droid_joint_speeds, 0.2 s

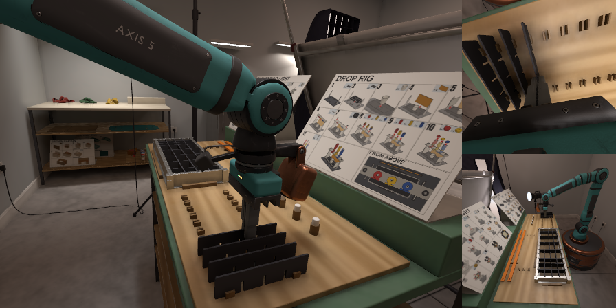R joints 6 -7 119 0 68 4, 559 -49 44, 0 0 -100, 18 98 0, 2. Camera 314 -360 299, 52 81 -27, 85 -53 5

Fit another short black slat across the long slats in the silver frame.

[0.00, -0.02, -0.05, 0.00, 0.07, 0.00, 1.00]
